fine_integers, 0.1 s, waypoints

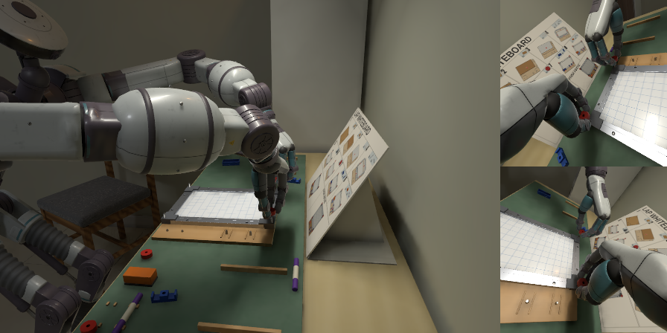R 849 -128 859, -1 -1 -100, 34 94 -1, 17, tips 21 38 153, 33 75 154, 9 76 155. L 851 81 860, 0 0 -100, -77 64 0, 15, tips 21 -40 153, 34 -76 155, 9 -75 154. Base. Camera 933 -871 1242, -16 93 -34, 99 16 -4
84915,-12783,85912,-5475,-30881,96,1708,2127,3810,15316,3340,7529,15439,915,7587,15463,85127,8062,86015,-13315,28446,6,1471,2090,-4022,15285,3415,-7557,15455,896,-7510,15353,0,0,0

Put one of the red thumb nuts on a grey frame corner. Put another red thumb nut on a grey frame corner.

84920,-12773,85830,-5382,-30939,47,243,2232,4569,15128,3264,7126,15327,890,7344,15317,85089,8132,85911,-13090,28527,-27,18,2392,-4719,15186,3316,-7061,15303,896,-7418,15356,-16,-27,8
